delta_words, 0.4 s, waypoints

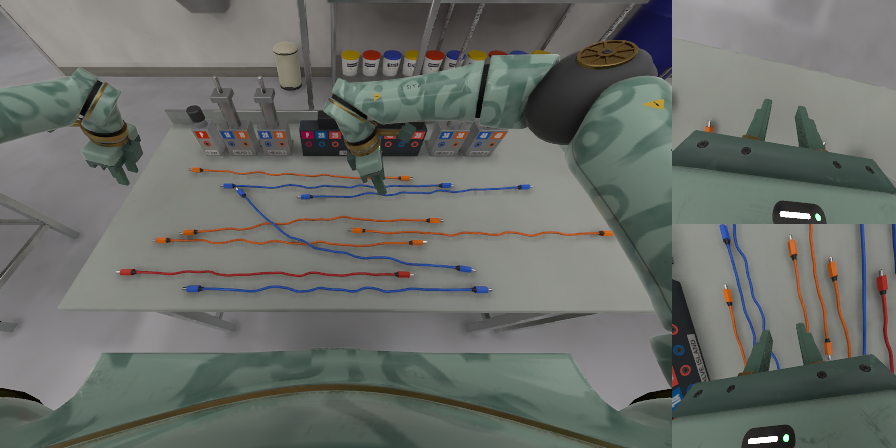R 110 413 375, 41 91 -2, -2 -1 -100, 34. L -526 414 406, -41 91 0, 2 1 100, 34. Base. Head 0 58. Camera 519, 0 85 53, 100 0 0

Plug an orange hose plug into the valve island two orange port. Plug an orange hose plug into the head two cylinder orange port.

R right 0 L right 0 tipaway 0 B540469496
